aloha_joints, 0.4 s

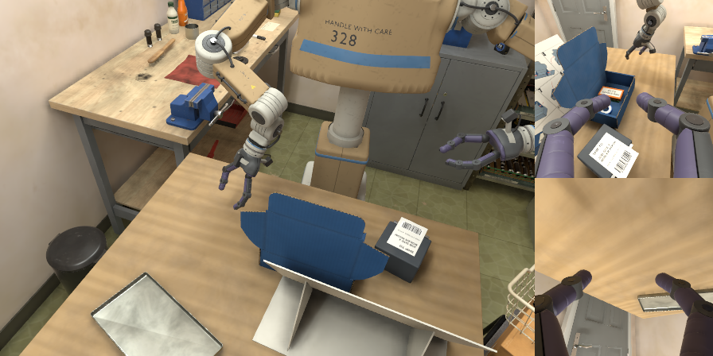R joints 71 24 -101 90 -84 -45 116, 431 -294 107, 35 -35 -87, 70 71 0, 70, tips 0 -44 146, 0 43 146. L joints 31 71 -36 107 -43 36 140, 378 231 332, 20 -92 -34, -98 -21 1, 28, tips 0 22 146, 0 -23 146. Torso joints 732. Base. Camera 1159 -46 887, -72 -14 -68, -23 97 4
[0.543, 1.232, -0.622, 1.870, -0.759, 0.626, 2.445, 0.22, 0.000, 0.022, 0.146, 0.000, -0.023, 0.146, 1.236, 0.422, -1.760, 1.562, -1.459, -0.788, 2.017, 0.56, 0.000, -0.044, 0.146, 0.000, 0.043, 0.146, 0.732, 0.000, 0.000, 0.000]

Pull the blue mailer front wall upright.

[0.537, 1.235, -0.619, 1.876, -0.753, 0.624, 2.448, 0.22, 0.000, 0.022, 0.145, 0.000, -0.023, 0.146, 1.236, 0.423, -1.760, 1.565, -1.462, -0.788, 2.021, 0.56, 0.000, -0.044, 0.146, 0.000, 0.044, 0.146, 0.732, 0.009, 0.017, -0.103]
